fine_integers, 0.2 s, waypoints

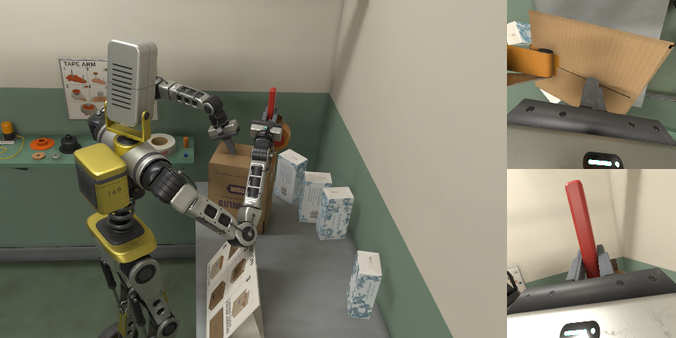R 566 -113 537, 73 59 35, 63 -78 0, 22. L 473 -13 341, 26 -32 -91, -57 70 -42, 0. Base. Camera -600 -1294 1400, 56 61 -56, 76 -65 7
56567,-11250,53712,-14531,-5140,-20847,2177,47313,-1272,34143,-9846,27654,-6027,0,0,0,0

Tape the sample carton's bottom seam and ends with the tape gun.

55870,-9991,53225,-14573,-5449,-20908,0,47479,-1304,33365,-9868,27722,-5925,0,-8,13,4
